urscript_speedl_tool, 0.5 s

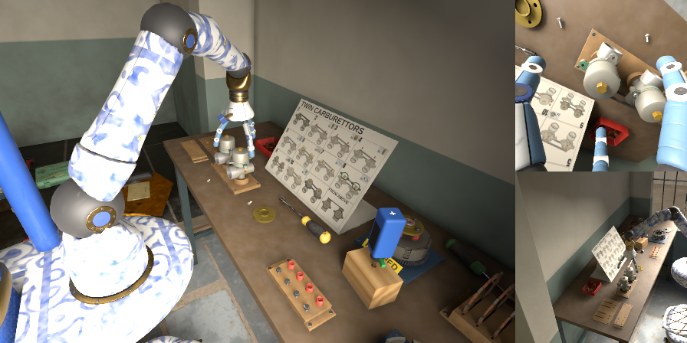R -52 407 846, 1 100 0, -49 0 87, 142, tips 0 -81 147, 71 41 147, -71 41 147. Base. Camera 1410, 1 52 85, 100 -2 0

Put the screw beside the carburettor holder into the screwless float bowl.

speedl(in_tool([0.027, 0.011, -0.005, -0.01, 0.01, 0.44]), a=5)
rq_move(39)
set_thumb([0.000, 0.032, 0.000])
set_index([-0.025, -0.014, 0.000])
set_middle([0.025, -0.014, 0.000])
set_base([0.000, 0.000, 0.000])
